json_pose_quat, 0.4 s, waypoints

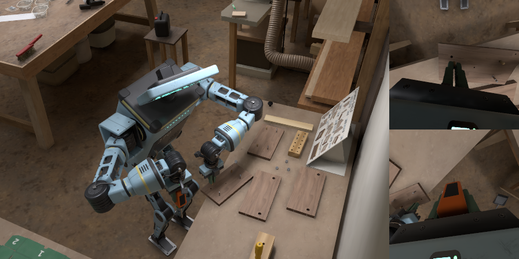R 403 -271 1017, 0 0 -100, -26 -96 0, 42. L 375 -19 857, 1 1 -100, 25 97 1, 6. Base. Camera 1139 -950 2312, -50 54 -68, 77 64 -5
{"right": {"position": [0.403, -0.271, 1.017], "rotation": [0.002, 0.991, -0.133, 0.000], "gripper": 0.042}, "left": {"position": [0.375, -0.019, 0.857], "rotation": [0.002, 0.128, 0.992, 0.005], "gripper": 0.006}, "base": [0.000, 0.000, 0.000]}

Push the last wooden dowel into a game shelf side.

{"right": {"position": [0.403, -0.270, 1.018], "gripper": 0.032}, "left": {"position": [0.374, -0.026, 0.852], "rotation": [0.003, 0.128, 0.992, 0.002], "gripper": 0.000}}
